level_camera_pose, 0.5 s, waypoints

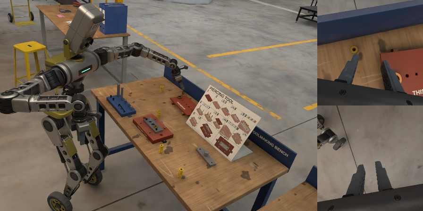R -281 841 1018, 0 100 0, 55 0 -83, 22. L 281 944 1884, 46 88 6, 12 0 -99, 46. Base. Camera 1032, 5 51 86, 99 -10 0
R430710505500600500555500417022 L570736721546588506512500401046 B500500500

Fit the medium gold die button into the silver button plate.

L575744732551585516531500405046
